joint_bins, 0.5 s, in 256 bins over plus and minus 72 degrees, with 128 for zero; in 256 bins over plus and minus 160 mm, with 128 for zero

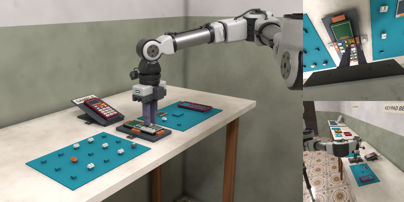R joints 55 100 -96 116 97 -80 59, 682 17 40, 0 0 -100, 0 -100 0, 20. Torso joints 599. Base. Camera 75 740 386, 61 -74 -29, -77 -64 -1

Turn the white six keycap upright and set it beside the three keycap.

133 132 130 126 133 128 159 47 128 128 128 128
